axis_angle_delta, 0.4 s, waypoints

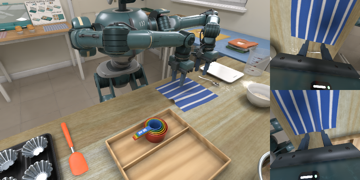R 332 154 104, 1 0 -100, 99 14 0, 40. L 306 325 108, 1 0 -100, -99 -12 -1, 40. Base. Camera 822 -298 528, -73 33 -60, 42 91 -1

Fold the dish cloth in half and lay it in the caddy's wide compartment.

right position: -0.3 -0.1 -9.1
left position: 0.2 0.0 -9.2; rotation: -0.64 0.33 0.70 0.8
base: 0.0 0.0 0.0
